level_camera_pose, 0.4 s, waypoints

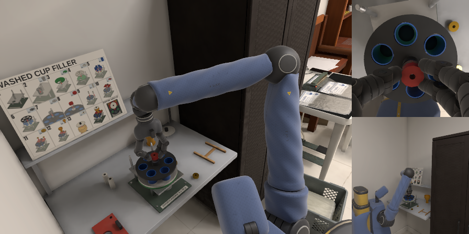R -156 646 735, 1 100 2, 86 -2 51, 21, tips 0 -23 176, 15 21 177, -15 22 177. Base. Camera 838, -5 54 84, 100 10 0
R461662434501600502586498551021t500500500i500500500m500500500 B500500500

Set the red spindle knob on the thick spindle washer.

R461661434501600502586498551007t500510497i500493498m500493498
